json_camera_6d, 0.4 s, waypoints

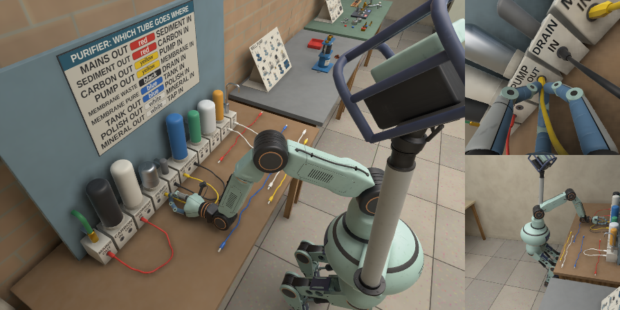R -247 173 1173, -87 -24 42, 13 72 68, 2, tips 0 -10 147, 7 6 146, -5 6 145. Base. Camera 1766, 0 -73 -68
{"arm": {"position": [-0.247, 0.173, 1.173], "rotation": [0.466, -0.649, 0.602, 0.133, 0.724, 0.677], "gripper": 0.002, "thumb": [0.000, -0.010, 0.147], "index": [0.007, 0.006, 0.146], "middle": [-0.005, 0.006, 0.145]}, "base": [0.000, 0.000, 0.000]}

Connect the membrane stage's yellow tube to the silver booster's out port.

{"arm": {"position": [-0.251, 0.170, 1.174], "rotation": [0.467, -0.648, 0.602, 0.132, 0.725, 0.676], "gripper": 0.011, "thumb": [0.000, 0.015, 0.132], "index": [-0.004, -0.012, 0.135], "middle": [0.001, -0.013, 0.137]}, "base": [0.000, 0.000, 0.000]}
